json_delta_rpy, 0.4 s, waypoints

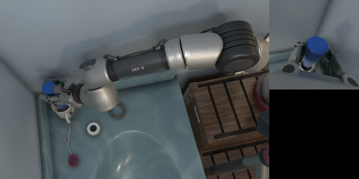R 388 783 225, 41 71 -57, 87 -50 0, 48. Camera 13 585 1122, 34 -9 -94, -21 -98 2

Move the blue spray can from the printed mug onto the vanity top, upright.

{"arm": {"position": {"x": -8.4, "y": -64.9, "z": 46.3}, "rotation": {"roll": -0.2, "pitch": 0.1, "yaw": 0.6}, "grip": 0.29}}
